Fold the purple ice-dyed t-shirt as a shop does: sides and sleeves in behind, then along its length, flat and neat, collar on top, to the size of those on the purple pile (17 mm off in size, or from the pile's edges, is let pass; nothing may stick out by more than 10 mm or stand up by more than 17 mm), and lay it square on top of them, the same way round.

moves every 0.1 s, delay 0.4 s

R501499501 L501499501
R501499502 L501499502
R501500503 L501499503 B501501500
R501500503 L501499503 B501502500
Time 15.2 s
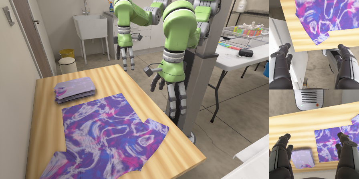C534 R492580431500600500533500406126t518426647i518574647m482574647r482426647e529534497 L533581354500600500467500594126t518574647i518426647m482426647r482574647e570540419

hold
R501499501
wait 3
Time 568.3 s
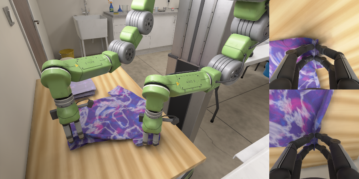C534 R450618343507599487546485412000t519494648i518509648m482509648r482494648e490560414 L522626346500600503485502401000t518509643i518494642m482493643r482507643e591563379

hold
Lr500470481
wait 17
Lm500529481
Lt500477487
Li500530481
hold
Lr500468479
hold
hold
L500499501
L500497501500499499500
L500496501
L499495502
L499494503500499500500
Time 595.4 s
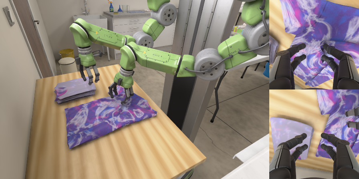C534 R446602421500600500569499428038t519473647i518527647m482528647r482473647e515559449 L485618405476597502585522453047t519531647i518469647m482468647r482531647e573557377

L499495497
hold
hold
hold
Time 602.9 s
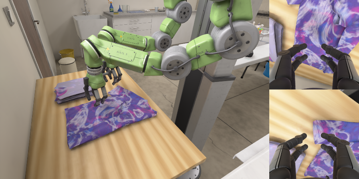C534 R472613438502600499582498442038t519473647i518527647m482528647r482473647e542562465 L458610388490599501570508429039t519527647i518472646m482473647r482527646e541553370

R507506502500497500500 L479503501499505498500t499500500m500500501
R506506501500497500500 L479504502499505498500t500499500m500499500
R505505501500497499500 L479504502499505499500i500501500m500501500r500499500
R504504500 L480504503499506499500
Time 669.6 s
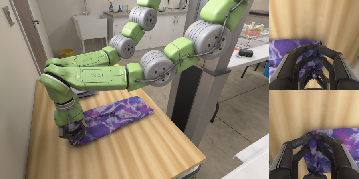C534 R434627372500600500589500546000t518490641i518506639m482509641r482492641e491558425 L448620346500600500411500454000t518508644i518493643m482493643r482509644e524554361

R504500502t500520490i500475485m500472484r500529483
R504500502t500520489i500474484m500471483
R503499502r500530483
R503499502t500520489i500473484r500530482
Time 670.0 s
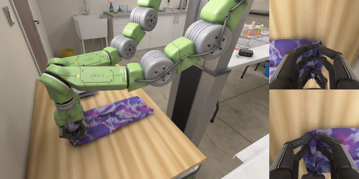C534 R435627373500600500589500546000t518490643i518505641m482509642r482491642e492559426 L448620346500600500411500454000t518508644i518493643m482493643r482509644e524554361

hold
Rm500470482
R502499501
Rt500521488
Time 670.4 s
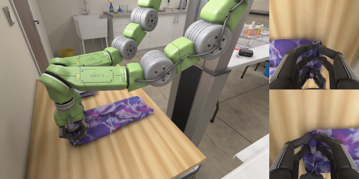C534 R436626374500600500589500546000t518491643i518506642m482508643r482491643e493559427 L448620346500600500411500454000t518508644i518493643m482493643r482509644e524554361

R501499501
hold
hold
R501499500
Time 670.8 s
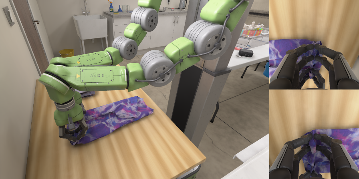C534 R437626374500600500589500546000t518491644i518505642m482509643r482492643e493560427 L448620346500600500411500454000t518508644i518493643m482493643r482509644e524554361

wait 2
R502496501
R503493502 L501498501
R503490502 L502497501
R504490503 L502496501
R505489503 L503495501
R505489503 L503494502
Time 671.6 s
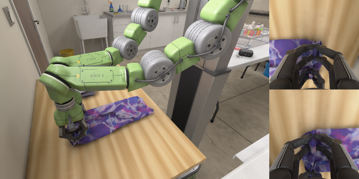C534 R437625374500600500589500546000t518491644i518505642m482509643r482492643e494560427 L448620346500600500411500454000t518508644i518493643m482493643r482509644e524554361

R505488502 L504493502
R506488503 L504491502
R507487503 L505488503
R508488504 L507486504
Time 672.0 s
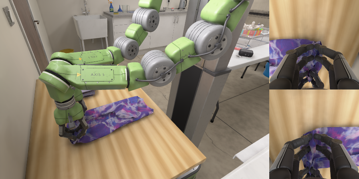C534 R439621375500600500589500546000t518491644i518506642m482509643r482492643e495560428 L449619346500600500411500454000t518508644i518493643m482493643r482509644e524554361

R507487504 L509484505
R508487505 L510485505
R509486505 L510484505
R510486505 L511484506
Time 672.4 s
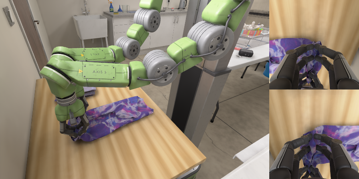C534 R441616376500600500589500546000t518491644i518506642m482509643r482492643e497560429 L450615347500600500411500454000t518508644i518493643m482493643r482509644e526554362

R510486505 L512484506
R511486505 L513485506
R511487506 L513484507
R512488507 L514485508
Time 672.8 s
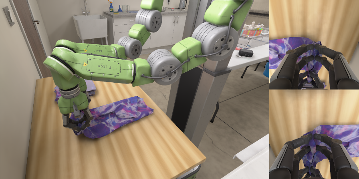C534 R444611378500600500589500546000t518491644i518506642m482509643r482492643e499561431 L454608349500600500411500454000t518508644i518493643m482493643r482509644e529553363

R512487507 L514485508
R513487507 L515486508
R514488507 L516487508
R515489507 L517488508
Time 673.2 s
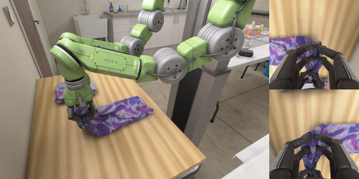C534 R448606380500600500589500546000t518491644i518506642m482509643r482492643e501561433 L459602351500600500411500454000t518508644i518493643m482493643r482509644e534553364

R515490508 L517488509
R515491508 L518489510
R515492508 L518490509
R515493508 L517492509
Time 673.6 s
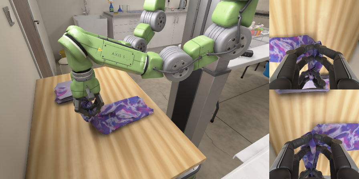C534 R453601383500600500589500546000t518491644i518506642m482509643r482492643e505560436 L465596355500600500411500454000t518508644i518493643m482493643r482509644e539551366

R510495505 L511495506
R504498502
hold
hold
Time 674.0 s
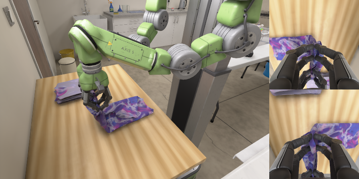C534 R459597386500600500589500546000t518491644i518506642m482509643r482492643e509560439 L472592358500600500411500454000t518508644i518493643m482493643r482509644e545550367

hold
hold
hold
hold
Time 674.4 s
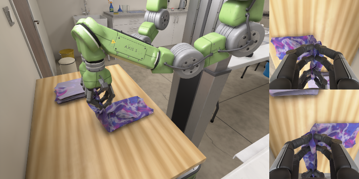C534 R461597387500600500589500546000t518491644i518506642m482509643r482492643e510559441 L474591360500600500411500454000t518508644i518493643m482493643r482509644e547550368

hold
R507498504 L508497504
R513496507 L515495508
R517495509 L520495511
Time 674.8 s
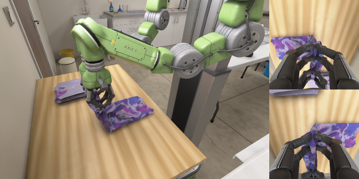C534 R461597387500600500589500546000t518491644i518506642m482509643r482492643e510559441 L474591359500600500411500454000t518508644i518493643m482493643r482509644e547550368

R517496510e506500505 L521496511e519495503
R516497510 L520498511
R515499509 L518499510
R515501508 L518501510
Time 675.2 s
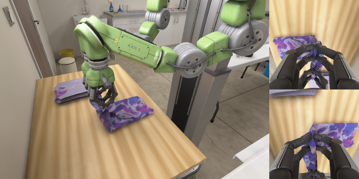C534 R464596389500600500589500546000t518491644i518506642m482509643r482492643e512559442 L477590361500600500411500454000t518508644i518493643m482493643r482509644e550549369

R516502508 L519502510
R516503509 L519504510
R516503509 L519505510
R515504508 L518506510
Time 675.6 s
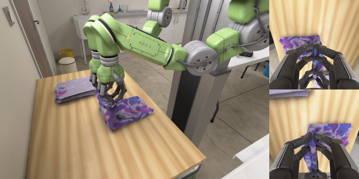C534 R470595393500600500589500546000t518491644i518506642m482509643r482492643e517560447 L485590366500600500411500454000t518508644i518493643m482493643r482509644e558548370

R515505508 L517507510
R514507508 L516508509
R514508508 L516509509
R513508508 L516510509
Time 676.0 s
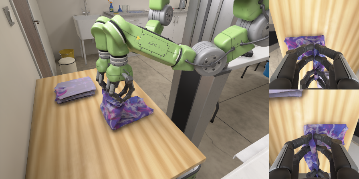C534 R477596396500600500589500546000t518491644i518506642m482509643r482492643e521561451 L492591370500600500411500454000t518508644i518493643m482493643r482509644e566549371

R513509507 L516511509
R512509506 L514511508
R511510506e504503505 L514512507e513508498
R510510506e503501505 L513512507e512509498
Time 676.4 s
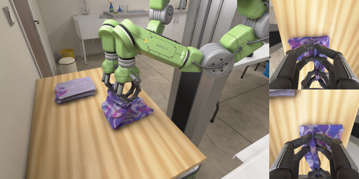C534 R482599399500600500589500546000t518491644i518506642m482509643r482492643e525563456 L499595374500600500411500454000t518508644i518493643m482493643r482509644e573550371

R510511506 L512513507
R510511506 L511513506
R509511506 L510513506
R508511505 L510513506
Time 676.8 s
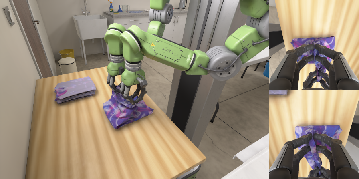C534 R487603402500600500589500546000t518491644i518506642m482509643r482492643e528566460 L505600377500600500411500454000t518508644i518493643m482493643r482509644e579552370

R508511504 L509513505
R507511504 L509514504
R506511504 L508513504
R506511503 L507513504
